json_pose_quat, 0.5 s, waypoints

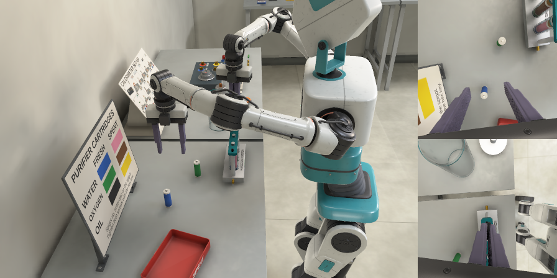R 405 -167 211, 0 -1 -100, -100 9 0, 4. L 570 150 204, 0 0 -100, -99 -12 0, 70. Base. Camera 136 1225 995, 22 -80 -55, -97 -23 -6
{"right": {"position": [0.405, -0.167, 0.211], "rotation": [0.001, 0.676, -0.737, 0.002], "gripper": 0.004}, "left": {"position": [0.570, 0.150, 0.204], "rotation": [0.001, 0.749, -0.662, 0.001], "gripper": 0.070}, "base": [0.000, 0.000, 0.000]}

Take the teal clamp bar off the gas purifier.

{"right": {"position": [0.412, -0.163, 0.210], "rotation": [0.001, 0.966, -0.258, 0.001], "gripper": 0.000}, "left": {"position": [0.570, 0.150, 0.205]}}
